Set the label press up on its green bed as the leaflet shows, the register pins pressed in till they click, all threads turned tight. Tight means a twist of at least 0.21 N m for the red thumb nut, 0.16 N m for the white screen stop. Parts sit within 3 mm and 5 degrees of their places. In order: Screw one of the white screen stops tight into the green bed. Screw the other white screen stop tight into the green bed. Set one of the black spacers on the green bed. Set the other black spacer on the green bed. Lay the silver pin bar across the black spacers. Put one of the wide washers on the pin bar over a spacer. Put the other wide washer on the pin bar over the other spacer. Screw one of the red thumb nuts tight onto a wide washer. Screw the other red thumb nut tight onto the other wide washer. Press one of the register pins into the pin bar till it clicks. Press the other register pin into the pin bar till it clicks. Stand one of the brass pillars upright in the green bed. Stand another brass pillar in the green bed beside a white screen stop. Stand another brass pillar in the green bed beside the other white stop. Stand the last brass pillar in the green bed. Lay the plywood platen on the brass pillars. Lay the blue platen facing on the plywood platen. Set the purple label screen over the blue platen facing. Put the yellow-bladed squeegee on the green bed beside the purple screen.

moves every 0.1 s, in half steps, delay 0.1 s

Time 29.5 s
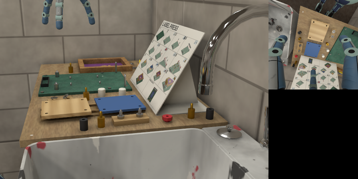C518 R448525484500600500501500600142t500418647i571541647m429541647e365441495

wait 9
R501500502t500501500i499500500m501500500
R508506510500496500500t500512500i490494500m510494500
R515514520500492500500
R526530531500486500500t500511500i491495500m509495500
R533544539500482500500t500507499i491495499m509495499
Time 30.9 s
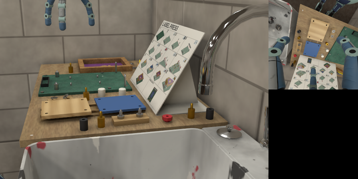C518 R450527487500600500497500600126t500429647i562535647m439535647e368441495

R537554546500482500500t500506500i491495500m509495500
R539558550500480500500t500505500i491495500m509495500
R539562552502478499500t500506500i490494500m510494500
R539562552501478497500t500507500i490494500m510494500
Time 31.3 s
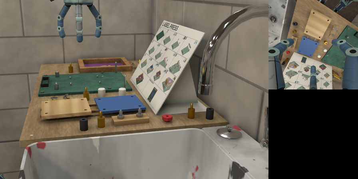C518 R458539498499600500482500598107t500436647i552530647m448530647e380444495

R539564550501480497500t500508500i490494500m510494500
R539562550500480500500t500508500i490494500m510494500
R541562551500478500500t500508500i490494500m510494500
R541562551501478497500t500508500i490494500m510494500
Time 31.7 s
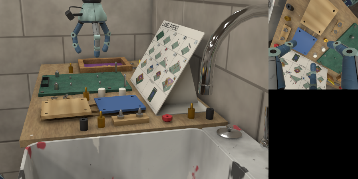C518 R467553509499600499466500594082t500446647i540523647m460523647e394449498

R539562552501480497500t500508500i489494500m511494500
R539562550502480499500t500511500i489494500m511494500
R541562549502478499500t500512500i495497500m505497500
R541562549501478497500t500512500i495497500m505497500
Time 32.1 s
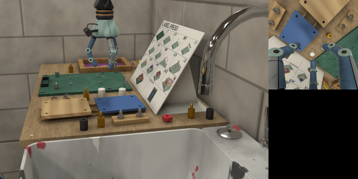C518 R476567520499600500452500588056t500457647i528516647m472516647e408457504

R539560550499480498500t500512500
R538560548499480498500t500507498i489493496m511493496
R534556543502482499500t500504500i499500500m501500500
R527550535502486499500t500502500i501501500m499501500
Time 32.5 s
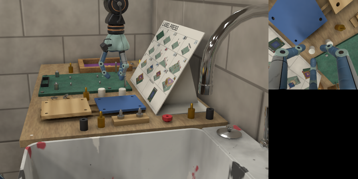C518 R484580531499600499439500579037t500469646i522512646m478512646e419467510

R519540525501490497500
R512528515499494498500
R505514507500496500500
hold
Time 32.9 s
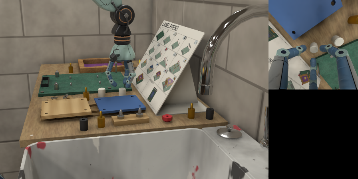C518 R488588536500600499433500575041t500471647i525514646m475514646e423472513

hold
hold
R498514501
R496528501502502499500
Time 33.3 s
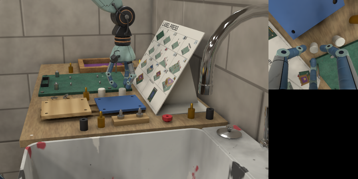C518 R488588536500600500433500574042t500471647i525514646m475514646e424472513

R498532501
R499526498
R500514500
hold
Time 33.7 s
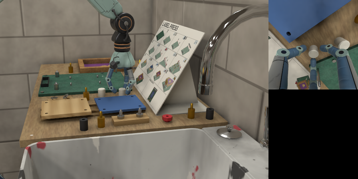C518 R488594536500600500434500575042t500471647i525514646m475514646e425475513

hold
hold
Rt500505500i496498500m504498500
hold
Rt500505500i496498500m504498500
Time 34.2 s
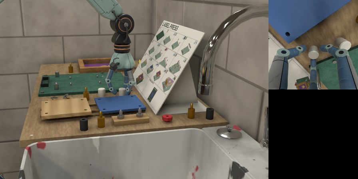C518 R488594536500600500434500575041t500472647i524514646m476514646e426475514

Rt500505500i496497500m504497500
Rt500505500i496497500m504497500
Rt500505500i496497500m504497500
Rt500505500i496498500m504498500
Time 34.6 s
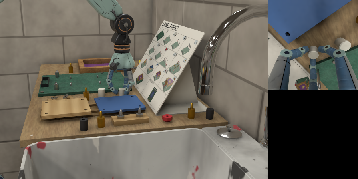C518 R488594536500600500434500575027t500479647i519511647m481511647e426475514

Rt500501500i499500500m501500500
Rt500505498i493496497m506496497
Rt500509495i487492493m513493493
Rt500513493i483490490m517490490
Ri484491491m516491491
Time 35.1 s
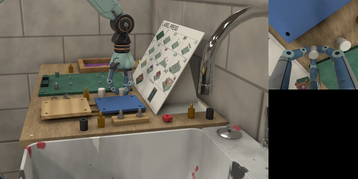C518 R488594536500600500434500575023t500481647i517510646m483510646e426475514

R498488501
R494466500500498500500t500511495
R474452505500486500500
R445448511500470500500
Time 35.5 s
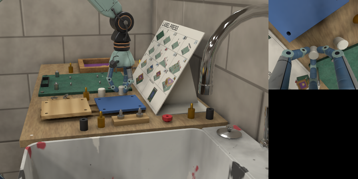C518 R487591536500600500433500574022t500482646i517510646m483510646e424473513

R414458515500454500500
R390474519500442500500
R378486522498436501500
R378490522498434501500
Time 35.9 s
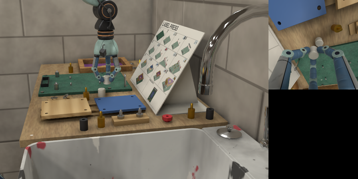C518 R466582540501600500410501544022t500482646i517510646m483510646e407458512

R376490522499432503500
R376490522499432503500
R380492521501434502500
R390496519501442502500
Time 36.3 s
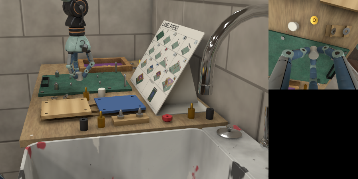C518 R439580544501600500400501494022t500482646i517510646m483510646e393450510

R412502516501452502500
R445512511501470502500
R470514506499484503500
R490508501
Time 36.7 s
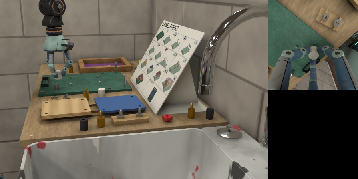C518 R423581547501600500406501465022t500482646i517510646m483510646e388448510

R498502501501498502500
R500500500
hold
R500502500501502502500
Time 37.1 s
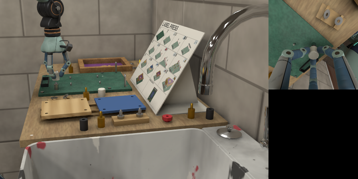C518 R422582547500600500407500463022t500482646i517510646m483510646e388448511

R502506499
R501508497501500502500
R500508500
R500508500
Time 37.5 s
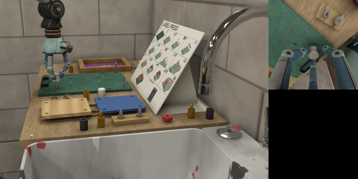C518 R422583547499600500407499463022t500482646i517510646m483510646e389448511

R500510500
R500508500
R500504500
hold
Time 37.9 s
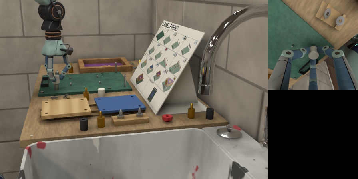C518 R422585547499600500407499463022t500482646i517510646m483510646e390449512

hold
R500500500500548500500
R500500500500596500500
R500500500500614500500
R500500500500616500500
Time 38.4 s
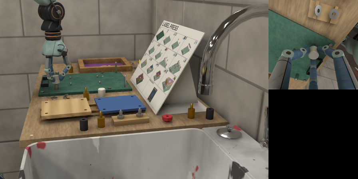C518 R422585547499600501400499508022t500482646i517509646m483510646e390449512

R500500500500614500500
R500500500500614500500
R500500500500614500500
R500500500500616500500
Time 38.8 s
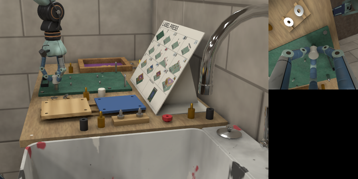C518 R422585546500600501442499582022t500482646i517509646m483510646e390449512

R500500500500616500500
R500500500500616500500
R501500502500614500500
R501500502500614500500
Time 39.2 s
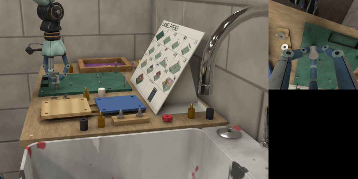C518 R422585546500600500514500599022t500482646i517509646m483510646e390449512

R501500502500616500500
R501500502500614500500
R501500502500614500500
R501500502499614498500
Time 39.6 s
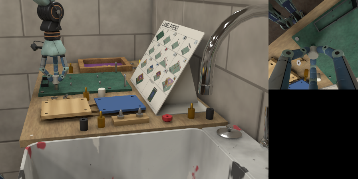C518 R422585547500600500590500544022t500481646i517509646m483510646e390449512

R501500502499614498500
R501500502502616499500
R501500502502616499500
R501500502500614500500
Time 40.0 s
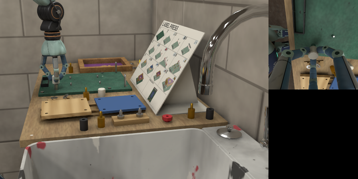C518 R422585547500600500591500459022t500481646i517509646m483510646e390449513

R503500501500614500500
R503500501500614500500
R503500501500614500500
R503500501500614500500i484492492m515490492
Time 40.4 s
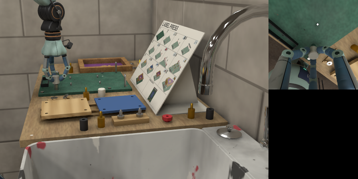C518 R422585547499600500529500404022t500481646i517509646m483510646e391449513

R502500499499616498500
R502500499499606498500
R500500500500568500500
hold
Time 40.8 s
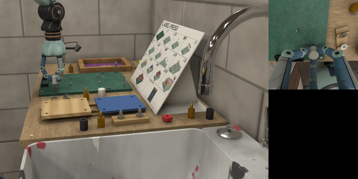C518 R422585547499600500451500413022t500482646i517510646m483510646e391449513

hold
hold
R500500500500502500500t500506498i492496497m508495497
Rt500501500i499500500m501500500
